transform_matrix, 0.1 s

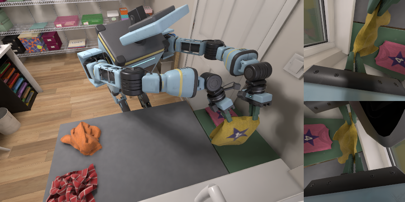R 690 99 1032, 59 24 -77, 78 -41 47, 7. L 756 196 1037, 45 -12 -88, -78 42 -46, 6. Base. Camera 780 -410 1553, -54 42 -73, 61 79 0
right matrix: 0.212 0.782 0.586 0.690 0.879 -0.415 0.236 0.099 0.428 0.465 -0.775 1.032; gripper: 0.007
left matrix: -0.429 -0.781 0.454 0.756 -0.899 0.421 -0.125 0.196 -0.093 -0.462 -0.882 1.037; gripper: 0.006
base: 0.000 0.000 0.000

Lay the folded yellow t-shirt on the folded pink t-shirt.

right matrix: 0.212 0.781 0.587 0.689 0.879 -0.415 0.235 0.100 0.427 0.466 -0.775 1.032; gripper: 0.008
left matrix: -0.429 -0.781 0.455 0.756 -0.899 0.420 -0.127 0.198 -0.092 -0.463 -0.882 1.037; gripper: 0.007
base: -0.006 0.014 0.012
